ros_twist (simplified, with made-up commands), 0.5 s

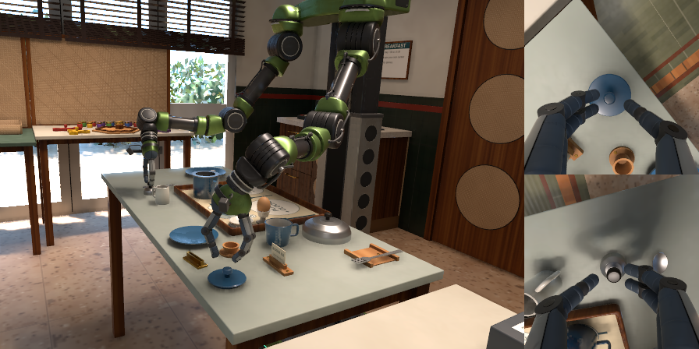R 648 -239 55, 0 0 -100, -12 -99 0, 35, tips 0 -27 145, 12 26 147, -12 26 146. L 686 516 71, 14 14 -98, 71 -71 0, 34, tips 0 26 146, 12 -25 147, -12 -25 147. Base. Camera 1059 1275 448, -50 -84 -23, -86 50 5

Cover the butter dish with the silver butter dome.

right_twist: {linear: {x: 0.001, y: 0.000, z: -0.011}, angular: {x: 0.00, y: 0.00, z: 0.00}}
right_gripper: {position: 0.034}
right_thumb: {thumb_x: 0.000, thumb_y: 0.005, thumb_z: 0.000}
right_index: {index_x: 0.000, index_y: -0.006, index_z: 0.000}
right_middle: {middle_x: 0.000, middle_y: -0.004, middle_z: -0.002}
left_twist: {linear: {x: 0.000, y: 0.000, z: 0.000}, angular: {x: 0.00, y: 0.00, z: 0.00}}
left_gripper: {position: 0.034}
left_thumb: {thumb_x: 0.000, thumb_y: 0.000, thumb_z: 0.000}
left_index: {index_x: 0.000, index_y: 0.000, index_z: 0.000}
left_middle: {middle_x: 0.000, middle_y: 0.000, middle_z: 0.000}
cmd_vel: {linear: {x: 0.000, y: 0.000}, angular: {z: 0.000}}
